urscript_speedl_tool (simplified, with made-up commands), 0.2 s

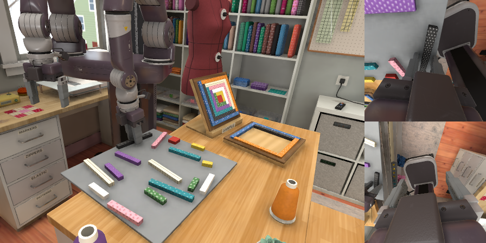R -412 269 703, 0 100 0, -99 0 15, 94. L -148 401 728, 10 99 13, -72 -2 69, 31. Base. Camera 1130, 2 41 91, 100 -5 0

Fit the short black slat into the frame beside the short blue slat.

right: speedl(in_tool([0.000, 0.000, 0.000, 0.00, 0.00, 0.00]), a=5)
right: rq_move(0)
left: speedl(in_tool([-0.001, 0.000, 0.002, 0.00, 0.00, 0.00]), a=5)
left: rq_move(255)
set_base([0.000, 0.000, 0.00])
